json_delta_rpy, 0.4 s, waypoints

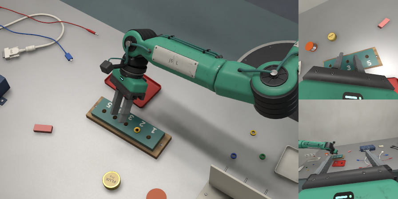R 536 -210 315, 75 66 -7, 66 -75 2, 110. L 750 262 78, 47 43 -77, 30 -90 -32, 34. Camera 787 959 1223, -9 -53 -84, -96 26 -6

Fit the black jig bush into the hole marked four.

{"right": {"position": {"x": 0.1, "y": -0.4, "z": -0.4}, "rotation": {"roll": 0.0, "pitch": -0.1, "yaw": 0.0}}, "left": {"position": {"x": -5.8, "y": -85.6, "z": -6.7}, "rotation": {"roll": -8.7, "pitch": 29.1, "yaw": -13.4}}}
